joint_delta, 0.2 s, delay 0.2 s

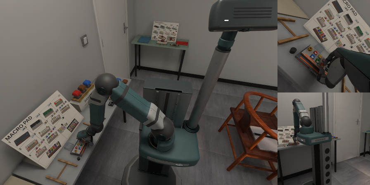R joints 94 44 124 -28 -2, 36 -499 778, -3 -5 -100, -4 -100 6, 6, tips 18 32 106, 18 62 107, 7 43 74. Torso joints 617. Base. Camera 491 -43 1691, -74 -13 -65, -18 98 1

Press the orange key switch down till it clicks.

R500444518541499501t500499500i500501502m500500500 B500500500
